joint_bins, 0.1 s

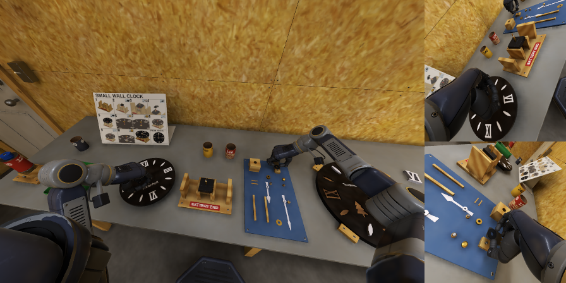R joints 38 72 -85 42 113 -80 -93, 575 -243 48, 0 2 -100, 0 100 2, 12, tips 17 27 107, 18 64 108, 7 44 67, -10 41 60, -22 41 55. L joints 92 26 -52 126 63 -111 -34, 329 303 143, 0 -1 -100, -83 56 0, 0, tips 17 -39 106, 20 -51 108, 6 -44 68, -9 -41 61, -21 -40 55. Torso joints 650. Base. Camera 115 12 635, 70 10 -70, 15 -99 0

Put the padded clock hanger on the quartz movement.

132 130 124 148 129 135 143 0 128 128 128 128 128 128 128 128 128 128 128 128 128 128 128 129 130 126 128 129 129 129 1 128 128 128 128 128 128 128 128 128 128 128 128 128 128 128 127 128 128 128
